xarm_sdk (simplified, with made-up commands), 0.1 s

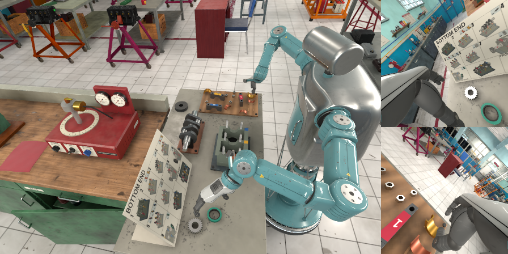R 348 -359 58, 0 0 -100, 10 -99 0, 21, tips 17 22 106, 17 72 108, 6 43 74. L 491 547 199, 0 0 -100, -81 -58 0, 96, tips 15 12 123, 21 -106 124, 4 -106 125. Base. Camera 434 907 938, 20 -69 -70, -98 -21 -7
right.set_servo_cartesian([348.4, -358.7, 57.6, 179.8, 0.0, 5.9])
right.set_gripper_position(187)
right.move_thumb(16.7, 21.6, 106.3)
right.move_index(16.9, 72.2, 107.8)
right.move_middle(6.3, 43.3, 73.9)
left.set_servo_cartesian([490.7, 547.2, 198.6, -179.9, -0.2, -54.2])
left.set_gripper_position(850)
left.move_thumb(15.2, 12.0, 123.1)
left.move_index(21.2, -105.7, 124.2)
left.move_middle(4.1, -106.2, 125.3)
base.move(0.0, 0.0, 0.0)

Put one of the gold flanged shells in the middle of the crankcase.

right.set_servo_cartesian([347.3, -359.2, 42.3, 180.3, 0.1, 5.4])
right.set_gripper_position(185)
right.move_thumb(16.2, 21.5, 106.4)
right.move_index(16.8, 71.8, 107.1)
right.move_middle(6.3, 43.4, 73.7)
left.set_servo_cartesian([490.8, 547.2, 198.4, -179.9, -0.2, -54.2])
base.move(0.0, -0.2, 0.0)
